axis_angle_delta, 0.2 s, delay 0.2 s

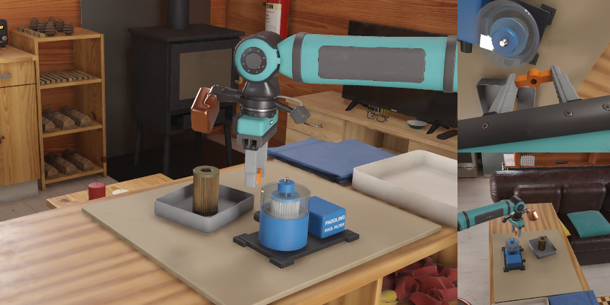R 653 130 159, 0 0 -100, -27 96 0, 51. Camera 60 1127 584, 52 -79 -31, -83 -56 4

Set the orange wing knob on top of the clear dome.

position: -4.5 -4.0 2.2; rotation: -0.75 0.65 0.11 0.2; gripper: 4.0
